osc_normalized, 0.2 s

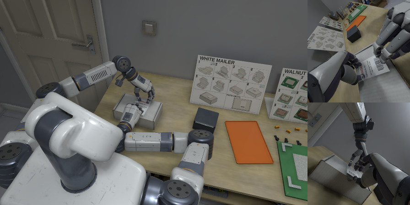R 520 28 97, 71 -9 -69, 69 -3 72, 23, tips 15 26 124, 24 64 125, 7 65 125, -10 41 66, -21 39 59. L 621 13 81, 0 0 -100, -4 100 0, 28, tips 15 -26 125, 21 -68 126, 4 -69 125, -13 -69 122, -27 -71 109. Base. Camera -141 -211 894, 67 15 -72, 24 -97 2

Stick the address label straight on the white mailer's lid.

[-0.132, -0.003, -0.008, 0.036, 0.082, 0.115, 0.56, 0.000, 0.000, 0.000, 0.000, 0.000, 0.000, 0.000, 0.000, 0.000, 0.000, 0.000, 0.000, 0.000, 0.000, 0.000, 0.000, 0.000, 0.000, 0.000, 0.000, 0.000, 0.41, 0.001, 0.002, -0.008, 0.000, 0.000, 0.000, 0.000, 0.000, 0.000, 0.000, 0.000, 0.000, 0.000, 0.000, 0.000, 0.000, 0.000, 0.000]
